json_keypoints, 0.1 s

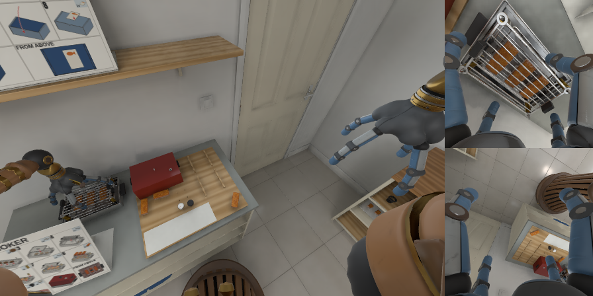R 356 -479 530, 0 0 -100, 0 100 0, 195, tips 0 -110 179, 109 0 179, 0 109 179, -109 0 179. L 582 654 119, 0 0 -100, -94 -33 0, 140, tips 0 80 179, 126 0 171, 0 -80 179, -125 0 171. Base. Camera 112 -9 906, 66 -8 -75, -12 -99 0
{"right": {"points": [355.4, -478.8, 649.7, 355.7, -586.7, 530.0, 355.6, -371.3, 529.5], "thumb": [0.0, -109.6, 178.9], "index": [109.4, 0.0, 179.0], "middle": [0.0, 109.4, 179.0], "ring": [-109.4, 0.0, 179.0]}, "left": {"points": [582.2, 654.3, 239.4, 506.8, 627.8, 119.3, 657.9, 681.1, 119.5], "thumb": [0.0, 79.9, 179.1], "index": [125.7, -0.2, 170.7], "middle": [0.1, -79.9, 179.1], "ring": [-124.9, 0.0, 171.1]}, "base": [0.0, 0.0, 0.000]}

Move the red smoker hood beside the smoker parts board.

{"right": {"points": [354.7, -479.0, 649.7, 354.9, -586.8, 529.8, 354.9, -371.4, 529.7]}, "left": {"points": [593.6, 618.5, 249.5, 517.9, 591.7, 129.5, 669.1, 645.0, 129.4], "thumb": [0.0, 79.3, 179.1], "index": [125.4, -0.2, 170.9], "middle": [0.1, -80.0, 179.2], "ring": [-125.0, 0.4, 170.9]}, "base": [0.1, -0.1, 0.000]}
